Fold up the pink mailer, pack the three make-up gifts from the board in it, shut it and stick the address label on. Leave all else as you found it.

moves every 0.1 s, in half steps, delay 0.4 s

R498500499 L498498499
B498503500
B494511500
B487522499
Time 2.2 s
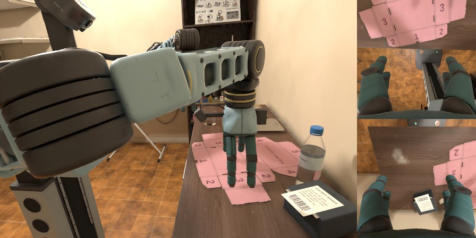C521 R532565348500600500513500599112t519434631i519566631m481566631r481434631e477513295 L510553433500600500488500401112t519566631i519434631m481434631r481566631e478513501

B481533498
L493500512 B476543498
B472550499
R499498504 B469554498
B468556498
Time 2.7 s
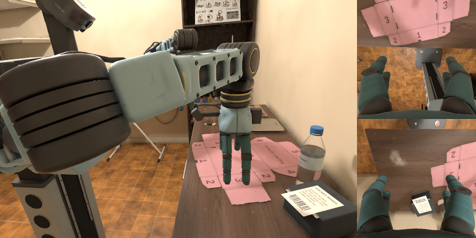C521 R528565356500600500513500599112t519434631i519566631m481566631r481434631e473513303 L507553440500600500487500401112t519566631i519434631m481434631r481566631e475513509

B468556498
B470554498
B472549498
B476543498
B481534499
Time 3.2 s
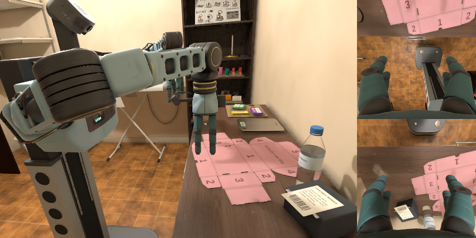C521 R516565386500600500514500599112t519434631i519566631m481566631r481434631e461513333 L495553471500600500487500401112t519566631i519434631m481434631r481566631e464513539

B487523499
B493512500
hold
hold
hold
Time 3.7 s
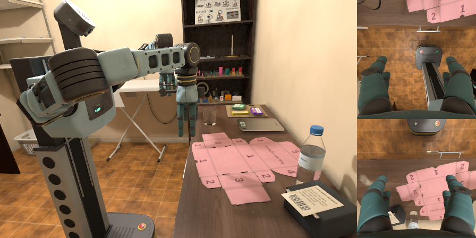C521 R507564409500600499514501599112t519434631i519566631m481566631r481434631e451513355 L486553493500600499486499401112t519566631i519434631m481434631r481566631e456512561

hold
hold
hold
hold
hold
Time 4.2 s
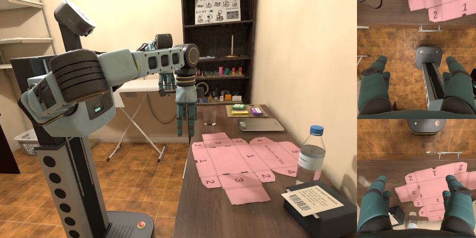C521 R507565409500600500514500599112t519434631i519566631m481566631r481434631e451513356 L486553493500600500486500401112t519566631i519434631m481434631r481566631e455513562

R515508493492478500500t500501500i500499500m500499500r500501500 L516510497500498494500t500498500i500501500m500501500r500499500
R528518489484456501500t500506502i500490503m500490503r500510503 L534522496499498490500t500493502i500510503m500510503r500490503
R542526487475440501500t500504500i500496500m500496500r500504500 L551534495500496485500t500496500i500505500m500505500r500495500
R548530486473434500500t500504499i500496499m500496499r500504499 L557538493499496484500t500496500r500496500
R550530485471432500500t500502499 L557538493501496481500t500498499i500501499m500501499r500499499
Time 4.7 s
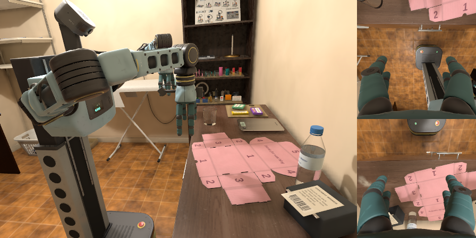C521 R507565409500600500514500599112t519434631i519566631m481566631r481434631e451513356 L486553493500600500486500401112t519566631i519434631m481434631r481566631e455513562

R547528484470430498500t500504499i500498499m500498499r500502499 L557538493501496481500t500497499i500503499m500503499r500497499
R545528484472430498500t500505500i500496500m500496500r500504500 L557536493501496481500t500496499
R547530484472430498500t500505500i500495500m500495500r500505500 L557538493499496482500t500495500i500504500m500504500r500496500
R547530482473430500500t500505500i500495500m500495500r500505500 L557538493499496482500t500495500i500504500m500504500r500496500
R547530484471430500500t500505500i500495500m500495500r500505500 L557538493499496482500t500494500i500505500m500505500r500496500e514504490
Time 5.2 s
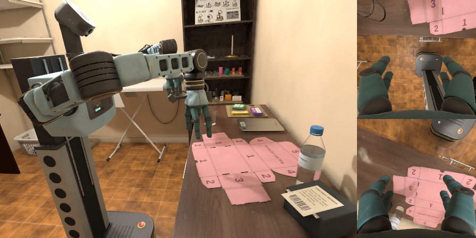C521 R517570405503598482469518593103t519441631i519560631m481560631r481440631e457515365 L498561492511599500489501401102t519559631i519441632m481441632r481559632e458515560

R547530482471430500500t500505500i500495500m500495500r500505500 L558536493498494480500t500495500r500496500
R547530484470430498500t500505500i500495500m500495500r500505500 L558536491500496479500t500495500i500504500m500504500r500496500
R547530482472430498500t500505500i500495500m500495500r500505500 L556536492501496481500t500495500i500504500m500504500r500496500
R547530482472430498500t500505500i500495500m500495500r500505500 L556538492501496481500t500494500i500505500m500505500r500490500
R546530480473430500500t500505500i500495500m500495500r500505500 L557538493499496482500t500495500r500496500
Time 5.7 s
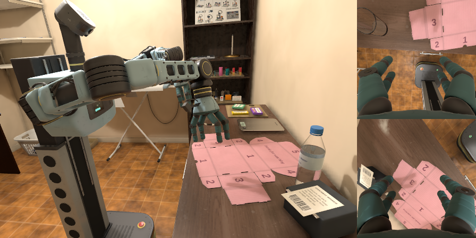C521 R527577402515593467429533563088t519448631i519553631m481553631r481447631e460518370 L510569491522597500493502400088t519551631i519447631m481447631r481554631e461516558

R547530482473430500500t500505500i500495500m500495500r500505500 L558538493499496482500t500494500i500510500m500510500r500491500
R547530482473430500500t500505500i500495500m500495500r500505500 L558538493499496482500t500495500i500505500m500505500r500496500
R547530482472430498500t500505500i500495500m500495500r500505500e501508496 L558538491499496482500t500495500i500509500m500509500r500496500
R546530480472430498500t500505500i500495500m500495500r500505500 L556538492500496479500t500496500i500504500m500504500r500496500
R546528480472430498500t500505500i500495500m500495500r500505500 L557538493500496479500t500495500i500505500m500505500r500496500
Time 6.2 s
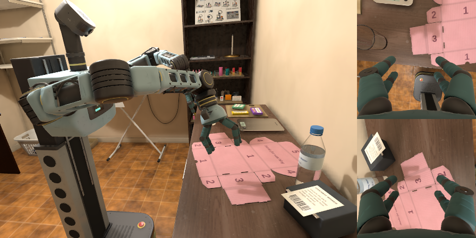C521 R536582398530587461411540521075t519455631i519547631m481547631r481453631e461520371 L521576490533594501496502400077t519544631i519452631m481452631r481547631e464518556

R546528480473430500500t500505500i500495500m500495500r500505500 L557536493500494479500t500495500i500505500m500505500r500496500
R546530480473430500500t500505500i500495500m500495500r500505500 L558538493499496482500t500495500r500490500e525512472
R546530478473430500500t500505500i500495500m500495500r500505500 L558538493499496482500t500495500i500505500m500505500r500495500
R548530477472430498500t500505500i500495500m500495500r500505500 L558538491499496482500t500495500i500505500m500505500r500495500
R548530477472430498500t500505500i500495500m500495500r500505500 L558536491499496482500t500495500i500505500m500505500r500495500
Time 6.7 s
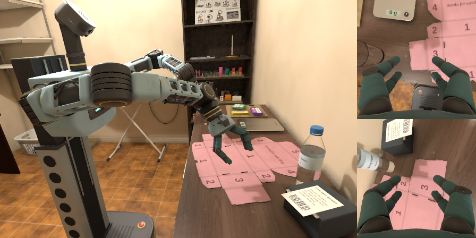C521 R548588394550579465415538464060t519463631i519539631m481539631r481461631e461522369 L535584488545589502499502400059t519536631i519461631m481461631r481540631e470521551

R546530480473430500500t500505500i500495500m500495500r500505500 L556538492499496482500t500495500i500505500m500505500
R548528479473430500500t500505500i500495500m500495500r500505500 L557538493501496481500t500495500i500505500m500505500r500495500
R548528479473430500500t500505500i500495500m500495500r500505500 L557538493501496481500t500495500i500505500m500505500r500494500
R548528479473430500500t500505500i500495500m500495500r500505500 L558538493499496482500t500495500i500505500m500505500r500494500
R548530479473430500500t500505500i500495500m500494500r500506500 L558538493499496482500t500495500i500506500m500506500r500494500
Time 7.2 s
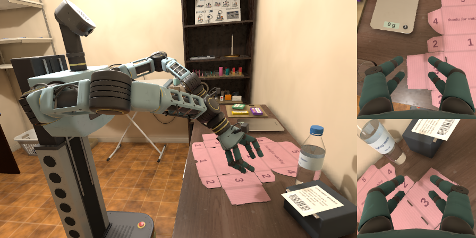C521 R558595390563574478442526422046t519470631i519533631m481533631r481467631e461526366 L547592487555583503503501400045t519529631i519468631m481468631r481532631e474524545

R548528479472430498500t500505500i500495500m500495500r500505500 L558538493499496482500t500496500i500506500m500506500r500494500
R546526480474434497500i500495500m500495500r500505500 L555536494499496482500t500497500i500506500m500506500r500494500
R533518484482452497500i500495500m500495500r500505500 L538526495500496485500i500504499m500504499r500495499
R517508489491472497500t500503499i500495499m500495499r500505499 Lt500491498i500513496m500513496r500486496
Rt500509497i500487496m500487496r500513496 L506502498t500497499i500506498m500506498r500494498
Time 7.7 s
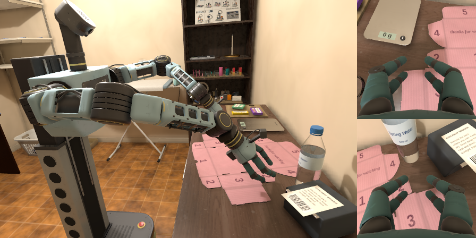C521 R568601387568573496486508401032t519478631i519526631m481526631r481474631e462534366 L560600485565576505506501400031t519522631i519475631m481475631r481524632e479530539

R498498499t500502499i500496499m500496499r500504499 Lt500501500i500500501m500500501r500501500
Rt500497501i500501501m500501501r500499501
hold
hold
Li500499500m500499500
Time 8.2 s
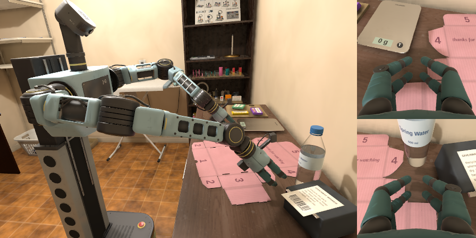C521 R573603385569572505508500400014t519485629i519516629m481515629r481485629e463540367 L565603485569572506508500400017t519517630i519484629m481484629r481515629e480533535

R492496502
hold
hold
hold
R496498499
hold
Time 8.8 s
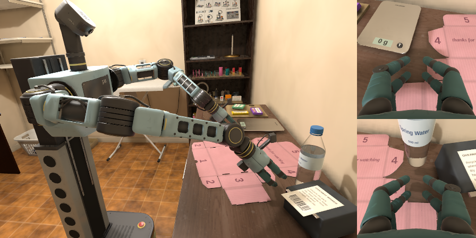C521 R573604385569572505508500400024t519480631i519520631m481520631r481480631e463540367 L565603485569572506508500400023t519520631i519480631m481480631r481519631e480533535

hold
R497518497 L497518497
R497536497 L499536496
R497544497 L499544496e507518481
R493538498 L497538497
R487524498 L489524497
R477512499 L479512498
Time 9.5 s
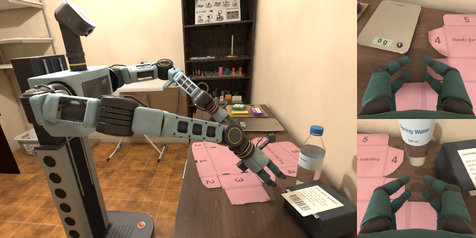C521 R572606385569572505508500400024t519480631i519520631m481520631r481480631e463541367 L565606484569572506508500400024t519520631i519480631m481480631r481519631e481535535

R464504498 L466504498
R453502497 L455502497
R446502495 L449502497
R444502496501502502500 L447502497500504500500r500501501
R441502497501506502500 L452502493500526500500
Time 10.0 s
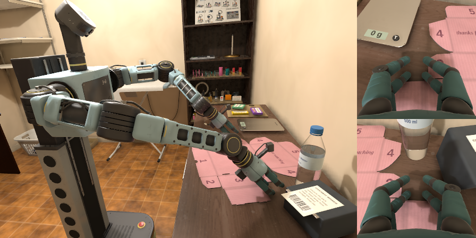C521 R571611384569572505508500400024t519480631i519520631m481520631r481480631e462543367 L563611484569572506508500400024t519520631i519480631m481480631r481519631e481536533

R437502500501510502500 L460502493500544500500
R435502501501512502500 L474502495501542502500
R435502501500514500500 L485502498499528502500
R437502500500516500500
R439502499500516500500r500499500 Lr500502501
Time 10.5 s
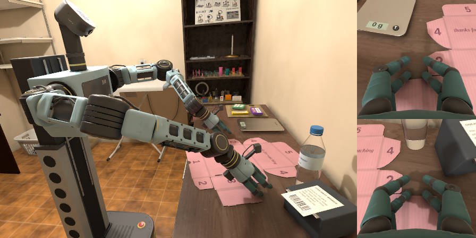C521 R561611384570572504506500400024t519480631i519520631m481520631r481480631e458537359 L554611483570571501501500400024t519520631i519480631m481480631r481519631e479535538

R439502499501516502500 L498502499
R439502499501516502500 L498502499500500500500r500503501
R437500500501516502500
R441500499500516500500m500501500
R456500501 Lr500504500
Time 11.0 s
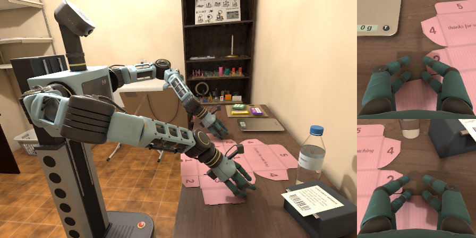C521 R547611383570572496495500400024t519480631i519520631m481520631r481480631e452535349 L552611482569572490485500401024t519520631i519480631m481480631r481519631e476534544

hold
hold
Lr500503501
R498500499
Lr500502501
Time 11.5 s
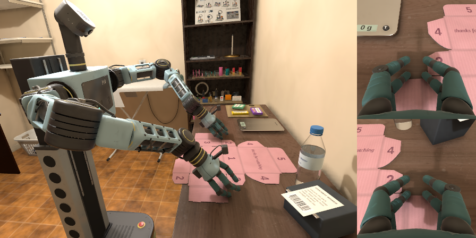C521 R537611383569572490486500401024t519480631i519520631m481520631r481480631e448535345 L552611482569572490486500401024t519520631i519480631m481479631r481520631e477534544

R498490501 L499492498
R501472502 L501474496m500501500
R504454505 L502454493r500501501e499474498
R504442507m500499500 L500440494r500499500
R505446515501500504500m500499500 L480442489495490506500t500499500i500504499m500503499r500495499
R507460529503500510500m500499500 L447458483484472515500t500495498i500509497m500509497r500489496
R511474543505498515500m500501500 L414472478474456525500t500498500i500504499m500504499r500494498
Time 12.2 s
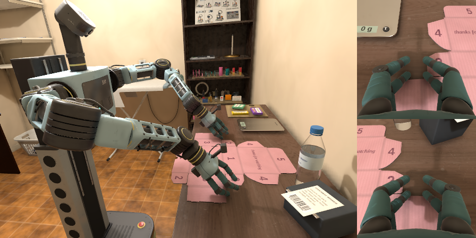C521 R537609383569572490486500401024t519480631i519520631m481520631r481479631e447535345 L552609482569572490486500401024t519520631i519480631m481480631r481522632e476534544

R514484552508498519500m500501500 L396478473467446531500t500493498i500511496m500511496r500488496
R513486557508498519500t500499500i500501500 L388482473466442533500t500501500i500501500m500500501r500499500e495490506
R513488557508498519500 L383482472464440534500t500494498i500509497m500509497r500491497e497492503
R512488555508496519500m500501500r500499500 L383482472464440534500t500501501i500498501m500498501r500502501e495492506
R512488555508496520500 L383482472464440534500t500495499i500506498m500506498r500494498e497496503
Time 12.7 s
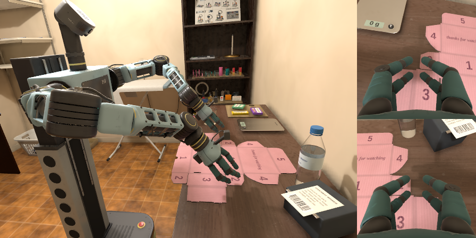C521 R540600389564577492486501401024t519480631i519520631m481520631r481479631e450529348 L542599478562578494505488401014t519516630i519486629m481486629r481514629e475529546

R512488555508496520500i500501500 L387488471462438526500t500498500i500503499m500503499r500497499e496502507
R512488555508496520500 L394498467457434511500t500500501i500499501m500499501r500501501e501512502
R512488555508498519500t500499500m500501500r500499500 L399508463453428497500t500506502i500491503m500491503r500509503e506522498
R512488555508498519500 L403514462450426488500t500507502i500488503m500489503r500511503
R512488555508498519500i500501500 L405516462449424484500t500507501i500489502m500489502r500511502
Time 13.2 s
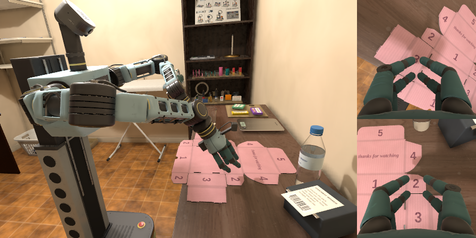C521 R542598401552585498487505401026t519479631i519521631m481521631r481479631e456528356 L518596473546589495548470418003t519512629i519492628m481492628r481508628e474527547

R512488555508496519500 L407516461449424484500
R512488555508496519500r500499500 L414528457455434482500t500504500i500495501m500495501r500505501
R512488555508496519500 L428552448466454479500t500502500
R514488554508498519500t500499500m500501500 L441578443479474477500t500502500m500498500e537576393
R514490554508498520500 L448596438486488475500e528582383
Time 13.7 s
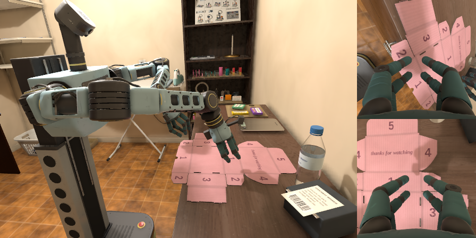C521 R545596412540591503488508401028t519478631i519522631m481522631r481478631e462530366 L499599466555583491576446465022t519519631i519481630m481481631r481519631e476534544

R509492545507498517500 L459586448492496480500r500501500e516562395
R503494530 L471554467495500485500e508536431
L485524486
hold
L498502499
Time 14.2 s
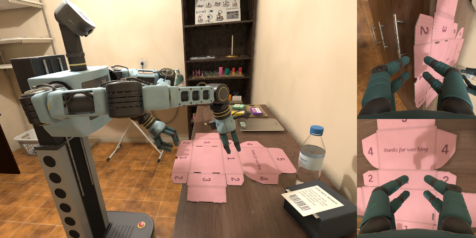C521 R548594423527596509489512401029t519477631i519523631m481523631r481477631e467533381 L488613455569572492571430491027t519522631i519479631m481478631r481521631e483548523

hold
hold
hold
R498498499
R499496498
hold
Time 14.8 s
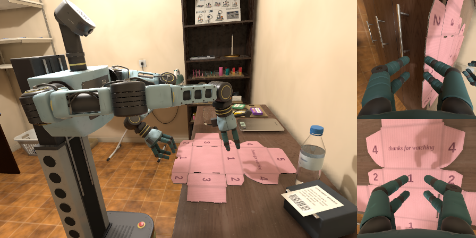C521 R549594424525596510489513401030t519477631i519523631m481523631r481477631e467533383 L486616453571569491569428491028t519522631i519479631m481478631r481522631e483550519

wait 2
L520500498
L541500498
L560500497
L561498496
L545498497
hold
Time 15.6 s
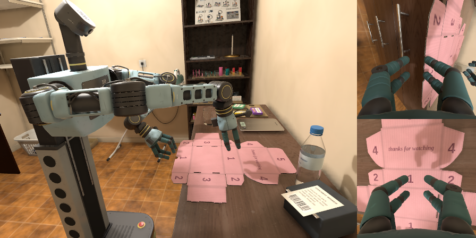C521 R549594424525596510489513401030t519477631i519523631m481523631r481477631e467533383 L488616453571569490569428491028t519522631i519479631m481478631r481522631e483550520

hold
Lt500495500i500505500m500505500r500495500
hold
Lt500495500i500505500r500495500
Lt500495500i500505500m500505500r500495500
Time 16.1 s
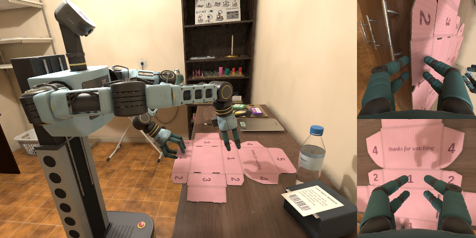C521 R549594424525596510489513401030t519477631i519523631m481523631r481477631e467533383 L497616452571570491569428491028t519522631i519479631m481478631r481522631e483548523

Lt500495500i500505500m500505500r500495500
Lt500495500i500505500r500495500
Lt500495500i500505500m500505500r500495500
Lt500499500i500503500m500505500r500495500
Lt500499499i500502499m500501499r500498499
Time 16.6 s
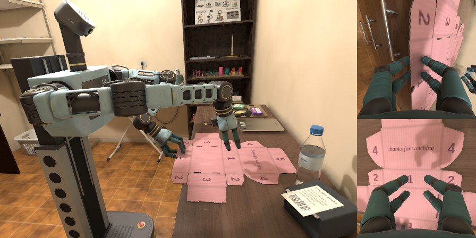C521 R549594424525596510489513401030t519477631i519523631m481523631r481477631e467533383 L497616452571569491569428491015t519516631i519484631m481484631r481516631e483548523

Lt500494497i500510496m500508496r500490496
Lt500488495i500517492m500516493r500483492
Lt500486494i500521489m500520490r500478489
Li500518490m500517491
Li500516492m500515493
hold
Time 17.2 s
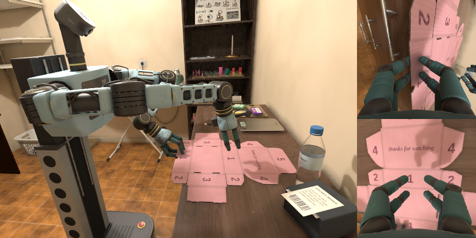C521 R549594424525596510489513401030t519477631i519523631m481523631r481477631e467533383 L497616452572569490569428491007t519512630i519489631m481488630r481512631e483548523

hold
R499540502
R497576505500498500500
R498592507
R497582505
R499564502
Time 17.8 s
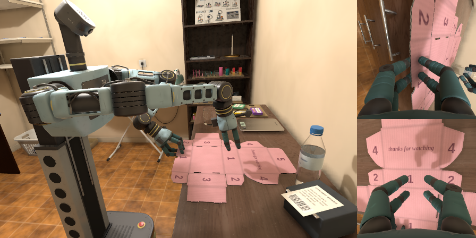C521 R549594424526596510489513401030t519477631i519523631m481523631r481477631e467534383 L498616452572568490568427491002t519511630i519492629m481492629r481511630e483548522

R498552501 L498498501501500504500
R498534501 L502468499502500508500
L508432498502500514500e501454523
L516406497503502516500e500432529
L529394498501502518500
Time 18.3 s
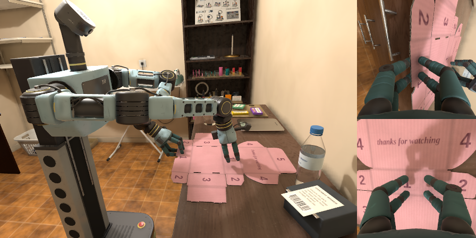C521 R549610425525596510490513401030t519477631i519523631m481523631r481477631e467542387 L497616452572568490568427491002t519510630i519492630m481492629r481511630e483548522

Rm500503502 L538392495503500516500
L550392493503500516500
Rm500504503 L560400492503500516500
R496512501504500499500m500504503 L570406491501500516500t500492496m500514493r500484491
Rm500505504 L578414489501500516500m500513493
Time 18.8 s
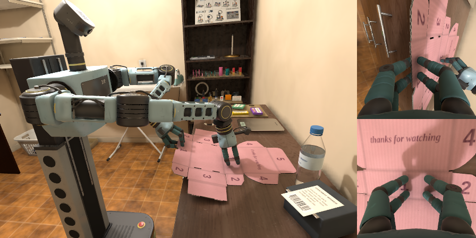C521 R549612425525596509490512401030t519477631i519523631m481521629r481477631e467543388 L500601452566575491574433490000t519507629i519492629m481492629r481508630e483536528

L580424489500500515500
L560446490m500512494
R497514503502500499500m500506503 L530474495
Rm500507503 L485510500499500496500e500498500
L449540505499500490500
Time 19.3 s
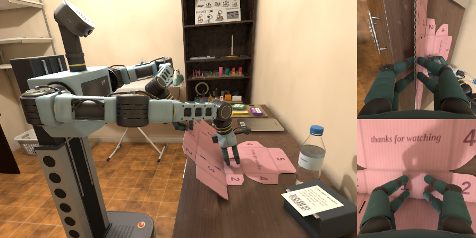C521 R549611425525596510490512401030t519477631i519523631m481521630r481477631e467543387 L513582450557582493581443489000t519507629i519493629m481494628r481508630e482528530

Rm500508504 L427564507500500485500
R496508499504502499500m500508503 L421580509499500484500
R489476483513506494500m500508503 L427592507497500484500
R477438465521510487500 L435598507498500486500
R467402452528514483500m500508502 L445604504498500486500e510552478
